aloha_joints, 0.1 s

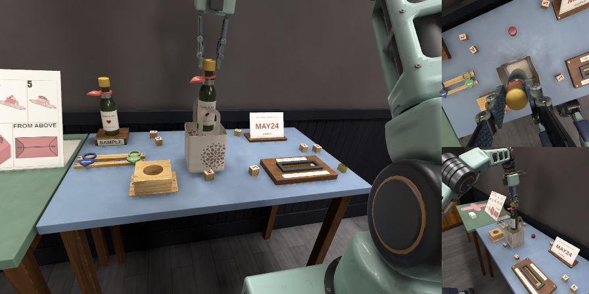R joints 21 43 71 62 135 -92 42, 600 136 338, 13 1 -99, -8 -100 -2, 33. Torso joints 266. Camera -71 257 424, 86 -22 -46, -21 -97 8
[0.359, 0.745, 1.245, 1.086, 2.365, -1.609, 0.728, 0.24, 0.266]

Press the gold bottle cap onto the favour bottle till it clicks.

[0.399, 0.756, 1.243, 1.189, 2.363, -1.526, 0.758, 0.17, 0.266]
